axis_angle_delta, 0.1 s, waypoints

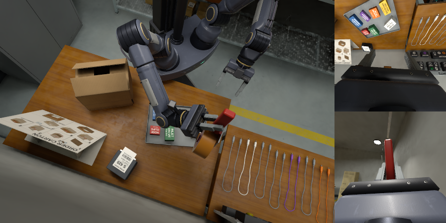R 568 -310 1372, 64 44 63, 45 -88 16, 22. L 452 -87 1170, 26 -51 -82, 89 45 0, 84. Base. Camera 584 -566 1937, -24 23 -94, 56 82 6

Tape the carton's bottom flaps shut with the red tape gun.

right position: 0.0 0.1 0.0; rotation: -0.61 0.19 0.77 0.7; gripper: 0.0
left position: 0.0 0.1 0.0; rotation: -0.96 0.27 -0.06 0.1
base: -4.1 -2.4 -13.6
